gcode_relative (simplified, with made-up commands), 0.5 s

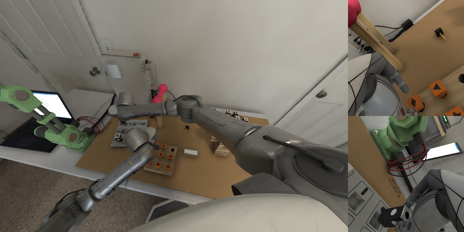R 736 158 105, 36 -10 -93, 27 96 0, 11, tips 16 32 134, 16 70 135, 7 49 67, -11 46 60. L 490 -19 89, 0 0 -100, -87 50 0, 17, tips 15 -27 134, 16 -74 135, 7 -47 80, -11 -44 71. Base. Head -18 48. Camera 131 -23 697, 63 -21 -74, -31 -95 0

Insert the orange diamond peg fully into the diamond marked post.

T1 G91 G1 X-0.2 Y-0.9 Z-6.9 A-0.2 B0.3 C0.0 S0.0
T1 M100 (thumb) -1.0 -0.1 0.1
T2 G91 G1 X0.0 Y0.0 Z0.0 A0.0 B0.0 C0.0 S17.0
